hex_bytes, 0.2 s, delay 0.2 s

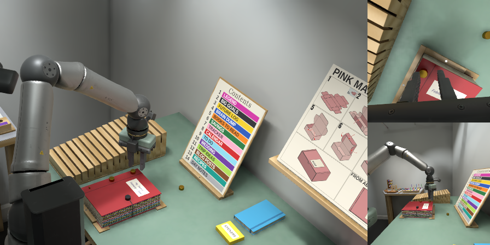R -82 1190 1565, 0 100 0, 92 0 -38, 30. Camera 1282, 3 54 84, 100 -6 0

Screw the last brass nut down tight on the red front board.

7F48EE7DB7FF7FE2F7BA2
